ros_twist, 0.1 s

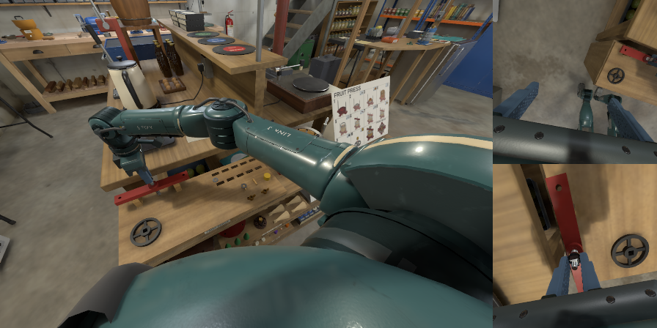R 570 23 129, 0 0 -100, -99 12 0, 18. L 482 332 408, 0 0 -100, 0 -100 0, 110. Base. Head -35 46. Camera 95 -46 557, 56 -40 -72, -58 -82 0

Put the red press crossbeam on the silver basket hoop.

right_twist: {linear: {x: 0.000, y: 0.000, z: 0.000}, angular: {x: 0.00, y: 0.00, z: 0.00}}
right_gripper: {position: 0.000}
left_twist: {linear: {x: 0.000, y: 0.000, z: 0.000}, angular: {x: 0.00, y: 0.00, z: 0.00}}
left_gripper: {position: 0.110}
cmd_vel: {linear: {x: 0.000, y: 0.000}, angular: {z: 0.00}}
head: {pan: 0.00, tilt: 0.00}
